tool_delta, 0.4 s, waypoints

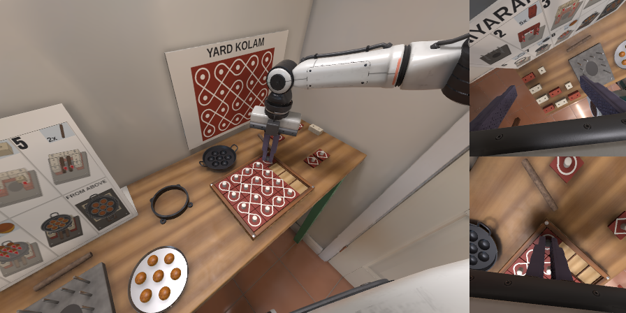R 110 419 418, 0 100 0, 95 0 -32, 10. L -470 213 -2, 0 100 0, 96 0 28, 128. Base. Head -16 45. Camera 451, 0 71 71, 100 0 0

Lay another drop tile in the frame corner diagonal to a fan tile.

R500500501500500499530 L500500500 B500500500
